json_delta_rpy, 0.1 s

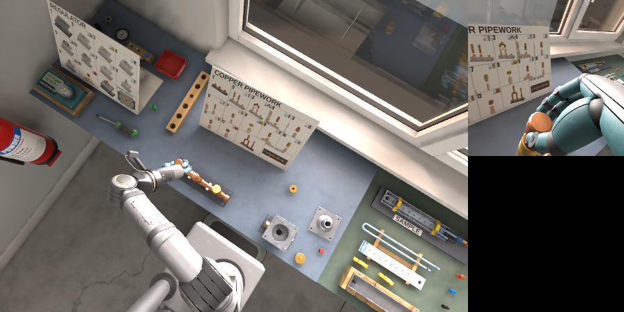R 299 327 306, 37 25 -90, 56 -83 0, 22, tips 12 22 104, 18 56 105, 3 56 105. Base. Camera 265 112 1176, 17 9 -98, 55 -83 2

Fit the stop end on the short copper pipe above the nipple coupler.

{"arm": {"position": {"x": -0.1, "y": 0.1, "z": -2.5}, "grip": 0.09}}
